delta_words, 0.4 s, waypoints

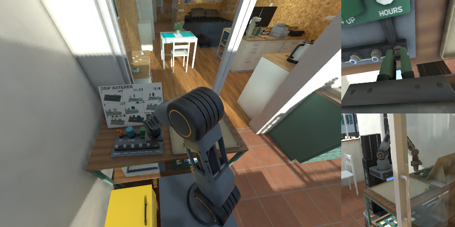R -91 631 346, -1 100 1, 100 1 7, 13. Base. Head -7 47. Camera 693, 0 73 68, 100 0 0

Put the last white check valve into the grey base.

R down 10 close 13 B500500500
